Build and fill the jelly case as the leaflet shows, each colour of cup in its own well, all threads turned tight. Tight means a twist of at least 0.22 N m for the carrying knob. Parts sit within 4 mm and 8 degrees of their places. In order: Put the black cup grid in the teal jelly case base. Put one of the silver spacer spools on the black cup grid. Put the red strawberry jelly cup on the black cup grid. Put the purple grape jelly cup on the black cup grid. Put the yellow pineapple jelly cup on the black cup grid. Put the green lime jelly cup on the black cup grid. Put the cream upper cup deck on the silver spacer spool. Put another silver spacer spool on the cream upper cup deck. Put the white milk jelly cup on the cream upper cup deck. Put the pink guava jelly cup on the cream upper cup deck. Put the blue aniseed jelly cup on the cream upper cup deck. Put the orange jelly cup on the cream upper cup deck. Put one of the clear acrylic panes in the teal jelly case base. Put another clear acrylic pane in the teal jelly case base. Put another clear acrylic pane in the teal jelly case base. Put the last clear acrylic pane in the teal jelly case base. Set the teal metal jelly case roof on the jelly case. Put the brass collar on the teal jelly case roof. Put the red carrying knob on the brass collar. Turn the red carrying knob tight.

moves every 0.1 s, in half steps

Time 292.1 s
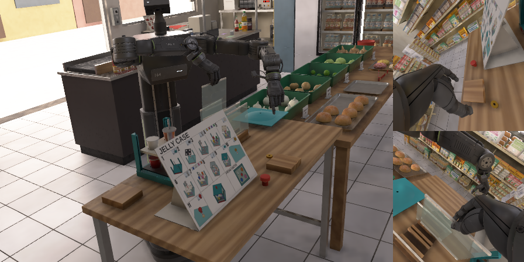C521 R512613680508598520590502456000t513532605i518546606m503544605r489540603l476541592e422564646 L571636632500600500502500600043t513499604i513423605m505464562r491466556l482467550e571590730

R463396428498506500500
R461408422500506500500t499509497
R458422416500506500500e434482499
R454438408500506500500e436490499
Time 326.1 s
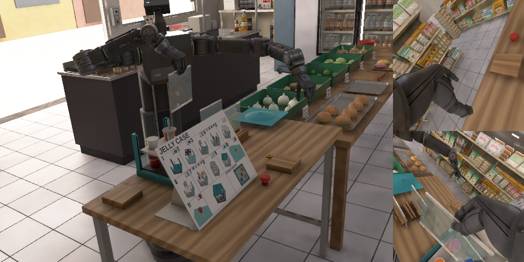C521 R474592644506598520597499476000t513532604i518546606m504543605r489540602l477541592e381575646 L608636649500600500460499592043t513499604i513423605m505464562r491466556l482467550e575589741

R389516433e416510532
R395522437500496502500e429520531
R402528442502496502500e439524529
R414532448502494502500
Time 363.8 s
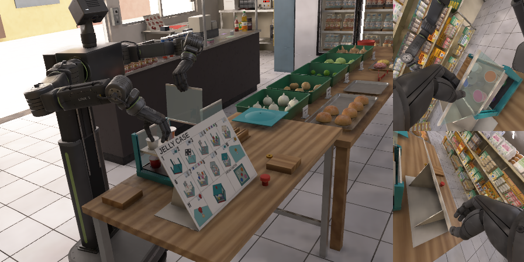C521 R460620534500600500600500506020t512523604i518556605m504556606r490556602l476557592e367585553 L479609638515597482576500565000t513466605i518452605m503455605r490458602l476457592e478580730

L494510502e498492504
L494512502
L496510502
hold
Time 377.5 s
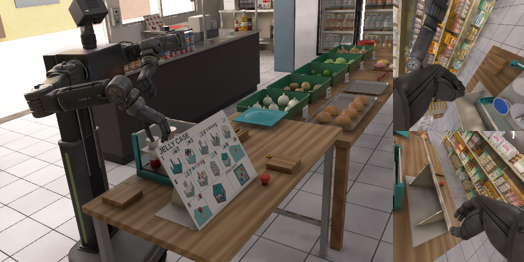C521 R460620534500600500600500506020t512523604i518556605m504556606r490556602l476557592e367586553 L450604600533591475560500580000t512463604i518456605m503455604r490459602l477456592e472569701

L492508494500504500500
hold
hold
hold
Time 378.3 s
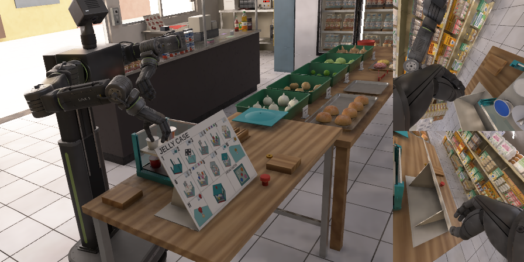C521 R460620534500600500600500506020t512523604i518556605m504556606r490556602l476557592e367586553 L449604600533591475561500580000t512463604i518456605m503455604r490459602l477456592e472569699

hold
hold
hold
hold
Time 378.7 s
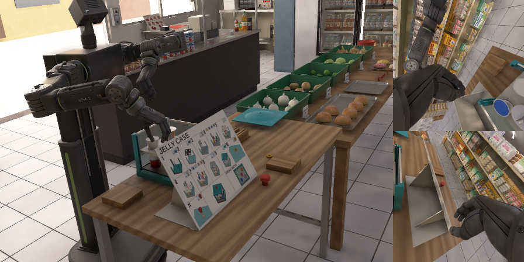C521 R460620534500600500600500506020t512523604i518556605m504556606r490556602l476557592e367586553 L450604600533591475561500580000t512463604i518456605m503455604r490459602l477456592e472569700

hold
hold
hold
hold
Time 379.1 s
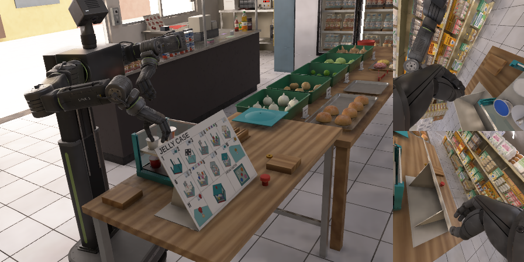C521 R460620534500600500600500506020t512523604i518556605m504556606r490556602l476557592e367586553 L450604600533591475561500580000t512463604i518456605m503455604r490459602l477456592e472569700

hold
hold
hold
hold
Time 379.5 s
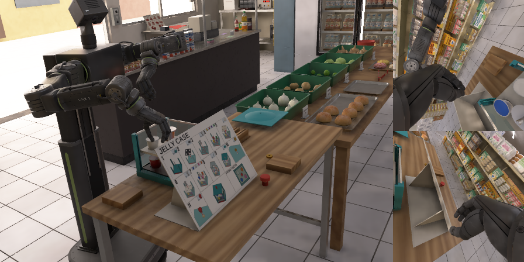C521 R460620534500600500600500506020t512523604i518556605m504556606r490556602l476557592e367586553 L450604600533591475561500580000t512463604i518456605m503455604r490459602l477456592e472569700

hold
hold
L507500532494498502500t501499499i499502499m500499500r500498500l500498501
L517500563488496503500t500508501i500494501m500492501r499491501l499492501e525508571
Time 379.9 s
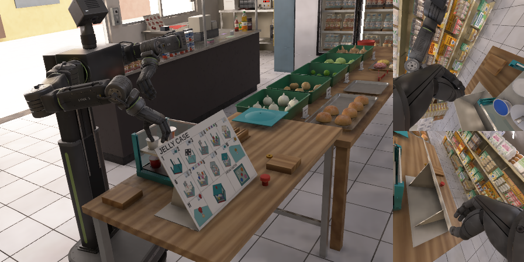C521 R460620534500600500600500506020t512523604i518556605m504556606r490556602l476557592e367586553 L450605601533591475560500580000t512463604i518456605m503455604r490458602l477456592e472570701

L528500599482494505500t500518501i501485501m500485501r499482501l499484501e533516614
R500496506 L535500620478492507500t500521501i500481500m500485501r500481500l500483500e530524639
L538500632476490509500m500488500
L540500634476490509500t500508499r500492499l501492499
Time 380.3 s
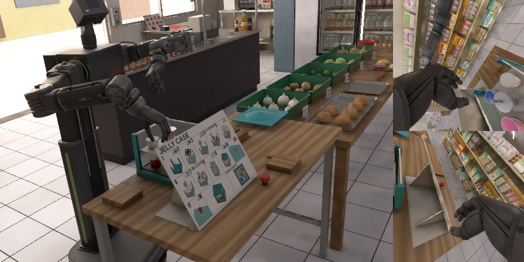C521 R460620534500600500600500506020t512523604i518556605m504556606r490556602l476557592e367586553 L456604622531588463556515582034t512484605i518437606m503437605r490438602l476437592e478573723

L544500634476490509500r500496500l501495499
R498498502 L548502632476490509500
L554502631476490509500e455542664
L556502629476490509500e439538657
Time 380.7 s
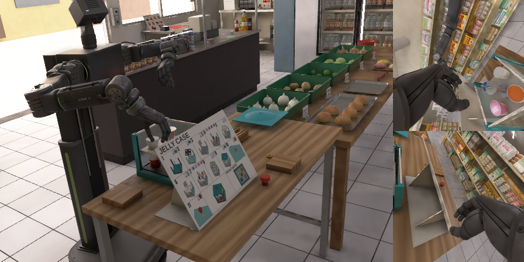C521 R460619534500600500600500506020t512523604i518556605m504556606r490556602l476557592e367586553 L465604643529583452550530581038t512486604i518436605m503435605r489435602l477433592e474582753

L558502629476492507500e425534647
L558504627476492507500
L553520618478490507500
L543540606478490509500
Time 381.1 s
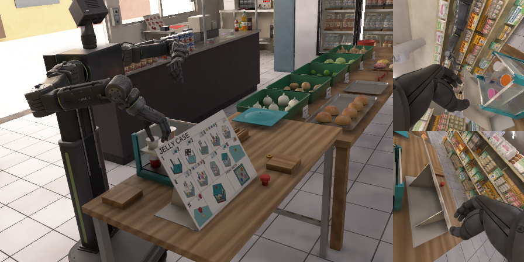C521 R460619534500600500600500506020t512523604i518556605m504556606r490556602l476557592e367586553 L475606664528576442544544578038t512486604i518436605m503435605r489435602l477433592e460588777

L530572587476490509500
L519596573476490509500
L509610560476490507500
L506614552478490505500
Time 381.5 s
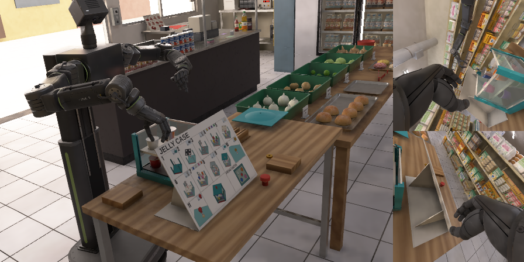C521 R460619534500600500600500506020t512523604i518556605m504556606r490556602l476557592e367586553 L478622676527568432537558573038t512486604i518436605m503435605r489435602l477433592e447595788

L502606544480492505500
L500592540484492505500
L500582536486494505500
L500582536486494505500
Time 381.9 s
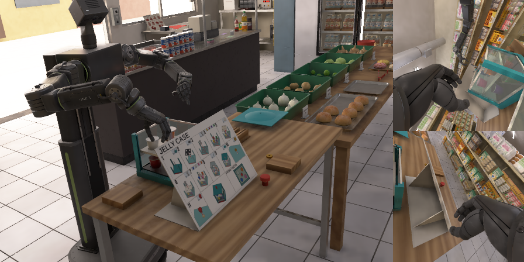C521 R460619534500600500600500506020t512523604i518556605m504556606r490556602l476557592e367586553 L479637682528562427532566568038t512486604i518436605m503435605r489435602l477433592e440605791

L500598542482492505500
L500614550478490507500e413622480
L500626554476490507500e400634464
L500630556476490509500e400634444
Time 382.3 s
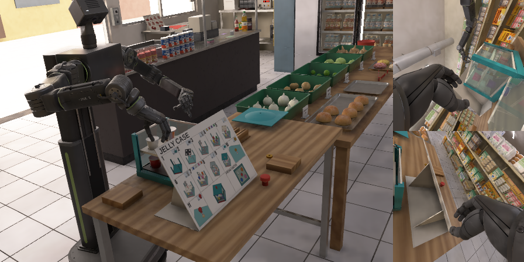C521 R460619534500600500600500506020t512523604i518556605m504556606r490556602l476557592e367586553 L480656690530552420527576559038t512486604i518436605m503435605r489435602l477433592e427624788

L500630556476490509500e409624426
L500626552478490509500e426610415
L498612544480492507500e448590412
L497590532484494507500e467566422
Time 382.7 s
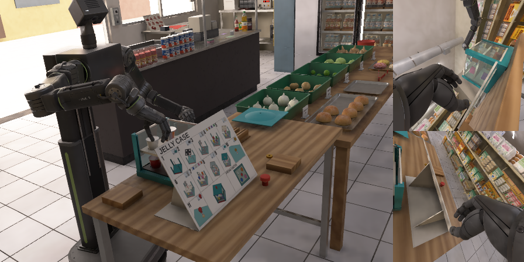C521 R460619534500600500600500506020t512523604i518556605m504556606r490556602l476557592e367586553 L480676699532542415520585550038t512486604i518436605m503435605r489435602l477433592e413644775

L497554516e486538449
L498524506
L500506500
hold
hold
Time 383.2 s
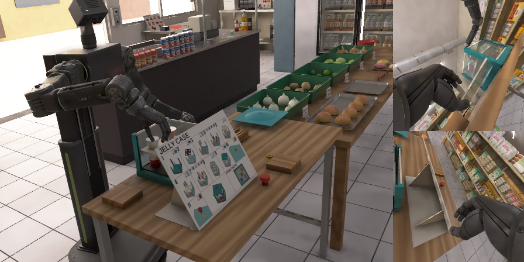C521 R460619534500600500600500506020t512523604i518556605m504556606r490556602l476557592e367586553 L480681700532540414518586547038t512486604i518436605m503435605r489435602l477433592e411649769

hold
hold
hold
L500500500
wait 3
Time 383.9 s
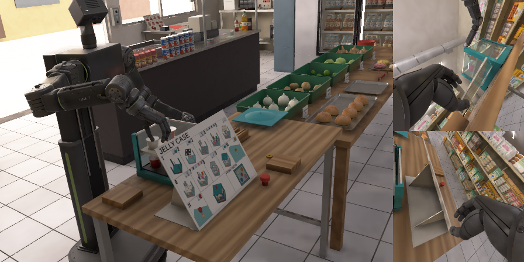C521 R460619534500600500600500506020t512523604i518556605m504556606r490556602l476557592e367586553 L480681700532541414518586548038t512486604i518436605m503435605r489435602l477433592e411649769

L498500492
L499500480
L501502468e499514478
L502502462e495520468
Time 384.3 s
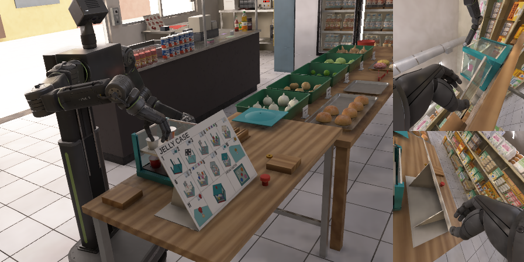C521 R460619534500600500600500506020t512523604i518556605m504556606r490556602l476557592e367586553 L480682696532541414518586548038t512486604i518436605m503435605r489435602l477433592e411650767

L502502460500498500500
L502502462
L501502468
L501500472
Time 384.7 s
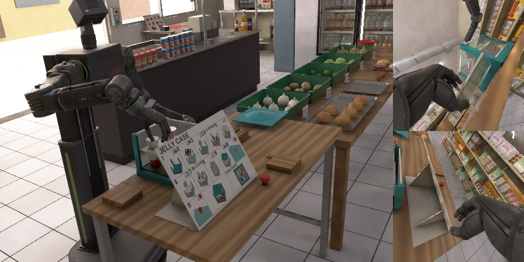C521 R460619534500600500600500506020t512523604i518556605m504556606r490556602l476557592e367586553 L481682689533541415517586548038t512486604i518436605m503435605r489435602l477433592e411653762

L501500476
L503500480
L501500488
hold
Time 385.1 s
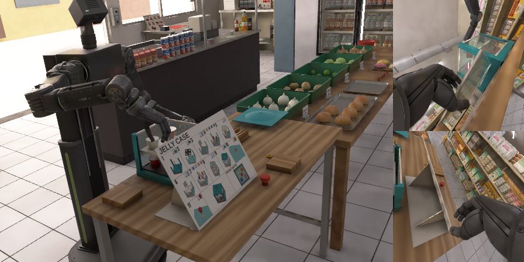C521 R460620534500600500600500506020t512523604i518556605m504556606r490556602l476557592e367586553 L481682686533541415517586548038t512486604i518436605m503435605r489435602l477433592e411654760

hold
Lt500497500i500503500m500503500r500503500l500503500
Lt500495500i500505500m500505500r500505500l500505500
Li500506500m500505500r500505500l500505500
Lt500496500i500506500m500505500r500505500l500505500
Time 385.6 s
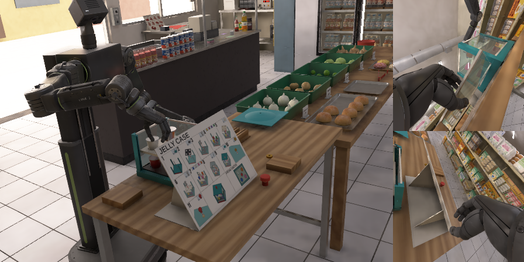C521 R460619534500600500600500506020t512523604i518556605m504556606r490556602l476557592e367586553 L481682686533541415517586548029t512482604i518440606m503440605r489439602l477438592e411654760

Lt500496500i500506500m500505500r500505500l500505500
Li500506500m500505500r500505500l500505500
Lt500497500i500506500m500505500r500506500l500505500
Lt500496500i500506500m500505500r500506500l500505500
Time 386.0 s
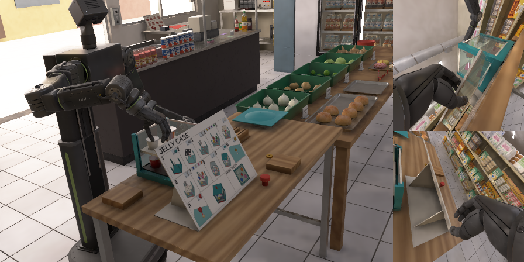C521 R460620534500600500600500506020t512523604i518556605m504556606r490556602l476557592e367586553 L481682686533541415517586548019t513478604i518447606m503446605r489445602l477444592e411654760

Li500506500m500505500r500506500l500505500
Lt500496500i500506500m500505500r500506500l500505500
Lt500496500i500507500m500505500r500506500l500505500
Lt500496500m500506500r500506500l500505500
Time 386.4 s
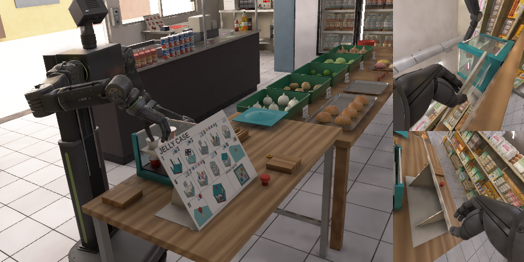C521 R460619534500600500600500506020t512523604i518556605m504556606r490556602l476557592e367586553 L481682686533541415517586548008t513474604i518454606m503452605r489453603l477450592e411654760

Li500502499m500506500r500505500l500505500
Li499504498m501500499r500506500l500507500
Lt501493498i499507498m501500499l500506500
Lt501489497i499510497m500500499
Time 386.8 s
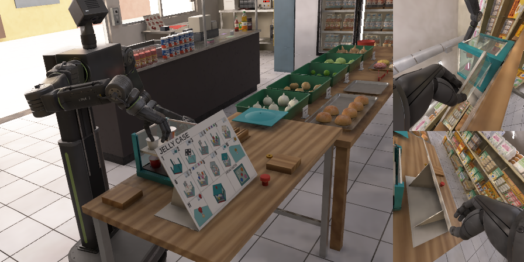C521 R460620534500600500600500506020t512523604i518556605m504556606r490556602l476557592e367586553 L481682686533541415517586548005t513473605i518454606m504455605r489460603l476458592e411654760

Lt501489496
Lt501489497i499511496m500502499r500501499l501502500
Li499512496
Lt500490497i499511496r500501500
Lm500501500
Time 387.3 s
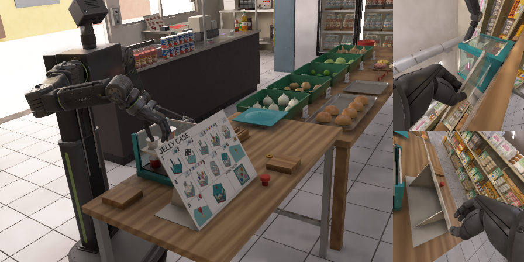C521 R460619534500600500600500506020t512523604i518556605m504556606r490556602l476557592e367586553 L481682686533540415517586547002t513471604i518455606m504457604r489462602l477461592e411654760

hold
L500500502502500498500
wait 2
L500496500
L500490500
L500482498
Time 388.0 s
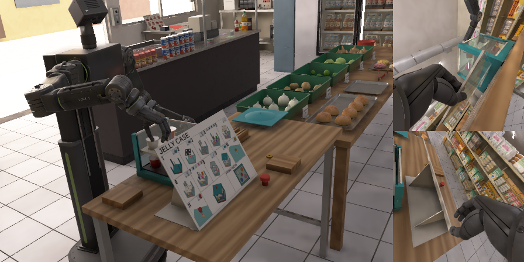C521 R460619534500600500600500506020t512523604i518556605m504556606r490556602l476557592e367586553 L481682686533541415518586548002t513471604i518456606m503458604r489462602l477461592e411654760

L498478498
L498474498
L498474498
L498476498
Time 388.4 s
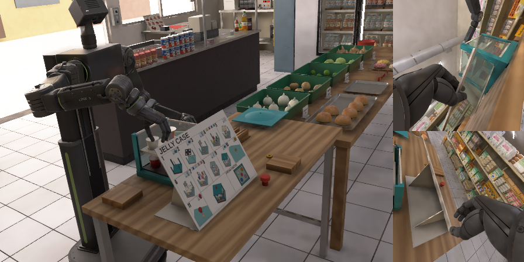C521 R460620534500600500600500506020t512523604i518556605m504556606r490556602l476557592e367586553 L481678685533541415518586548002t514472604i518457606m503458604r489462602l477461592e411653761

L498480498t499488496i499508497
L498486500
hold
hold
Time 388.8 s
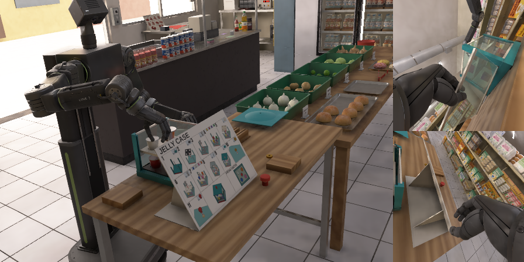C521 R460619534500600500600500506020t512523604i518556605m504556606r490556602l476557592e367586553 L481675685533541415518586548001t513471604i518457606m503458604r489462602l477461592e410653762

hold
L498498504504500500500
L498496506508500500500
L498496510512500501500
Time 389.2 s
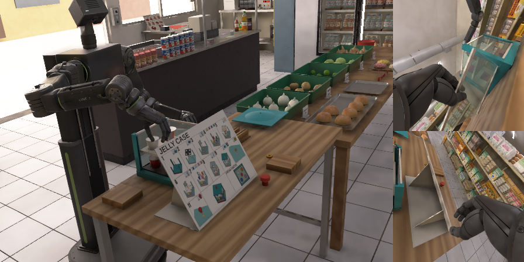C521 R460620534500600500600500506020t512523604i518556605m504556606r490556602l476557592e367586553 L481675685533543416518585550001t513471604i518457606m503458604r489462602l477461592e410652763

L497494512512500501500
L497494512514500501500e509480530
L497494512516502503500
L497494512516502503500
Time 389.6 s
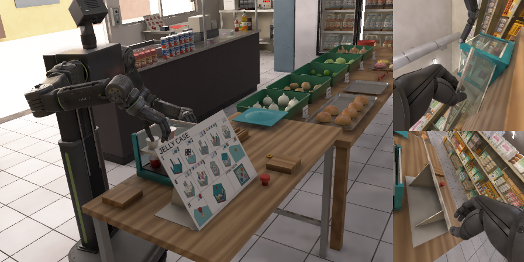C521 R460619534500600500600500506020t512523604i518556605m504556606r490556602l476557592e367586553 L481674687533550420517580557001t513471604i517457606m503458604r489462602l477461592e411649768

L497492512516500501500t498489496
L498486508520500501500t499488496i499509497m500501500r501502499
L498480502524500501500
L500468492530500503500
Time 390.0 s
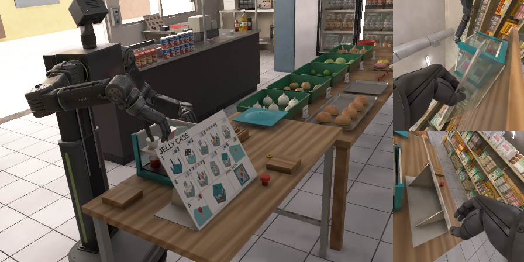C521 R460619534500600500600500506020t512523604i518556605m504556606r490556602l476557592e367586553 L481673688532560426516573566000t512471604i517458606m503458604r490462602l477461592e413645774

L503458484536500504500
L501452472538500504500
L502452464540500504500
L500454458540500504500
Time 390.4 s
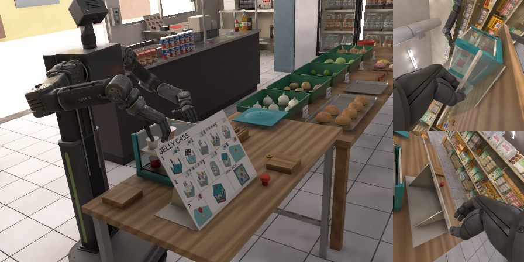C521 R460619534500600500600500506020t512523604i518556605m504556606r490556602l476557592e367586553 L481667684530575441515557581000t512471604i517458605m503459604r490462602l477461592e426632783

L502456456540500504500
L502460454540500504500e601434480
L506464450540500504500e582474458
L506468446540498504500e569506439
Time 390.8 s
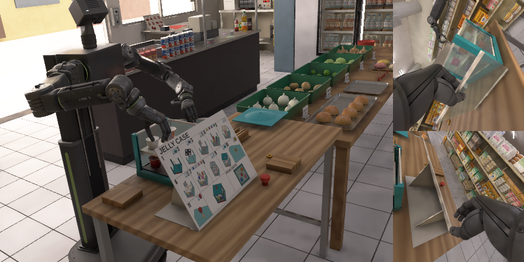C521 R460619534500600500600500506020t512523604i518556605m504556606r490556602l476557592e367586553 L482661676528588461514537592000t512471604i517458605m503458604r490462602l477461592e443620781

L509472442540498504500
L509478440542498504500t501488496i500507497r500501499
L509482440542498504500
L504486446538498504500
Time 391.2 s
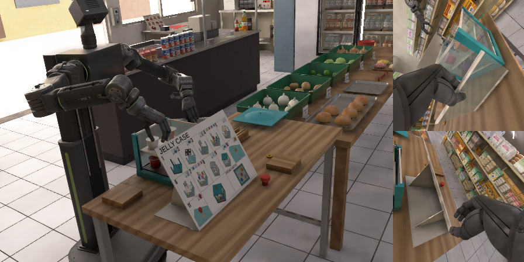C521 R460619534500600500600500506020t512523604i518556605m504556606r490556602l476557592e367586553 L483657667526595484513513598000t512471604i517457606m503458604r490461602l477461592e454624767

L502488456530498501500
L499492474518500501500
L498494490
hold
